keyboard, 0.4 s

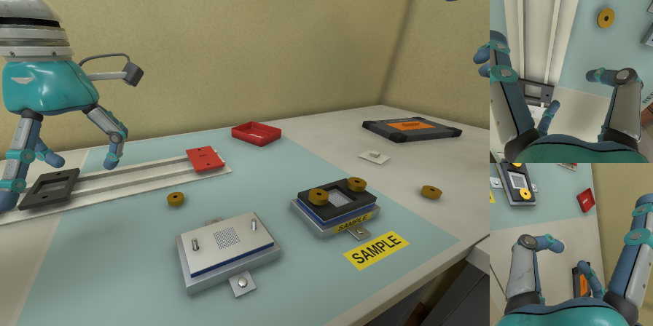R 301 23 301, -56 64 53, 50 -24 83, 31, tips 0 -23 112, 96 0 108, 0 22 111, -95 0 110. L -215 138 250, 0 100 -1, 100 0 -7, 58, tips 0 36 117, 96 0 108, 0 -36 116, -95 0 110. Base. Head -6 29. Camera 220, 0 48 88, 100 0 0

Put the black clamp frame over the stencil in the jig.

L> a51 f2 w19 q15 x1
